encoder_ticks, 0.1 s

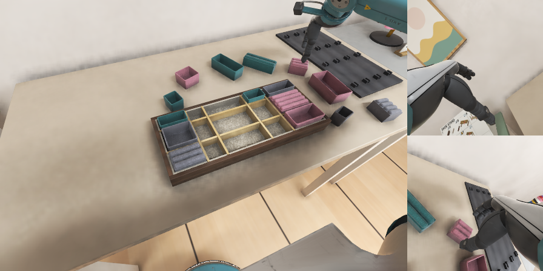R joints 109 71 -92 86 -122 74 -118, 600 -535 74, 0 -1 -100, 73 -69 1, 68, tips 15 6 125, 21 88 126, 4 88 125. L joints 30 109 35 133 82 -66 58, 460 302 376, 57 0 -82, -82 1 -57, 96, tips 15 12 123, 21 -106 124, 4 -106 125. Torso joints 171. Base. Head -22 54. Camera 198 -27 392, 55 -22 -81, -37 -93 0
3292,2858,1006,3028,665,2886,710,68,15,6,125,21,88,126,4,88,125,2393,3292,2451,3561,2983,1297,2714,96,15,12,123,21,-106,124,4,-106,125,171,0,0,2048,1798,2661

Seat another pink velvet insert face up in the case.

3273,2858,1000,3030,656,2866,724,64,15,9,125,21,86,126,4,85,125,2392,3293,2451,3561,2983,1298,2714,96,15,12,123,21,-106,124,4,-106,125,170,0,0,2048,1798,2661
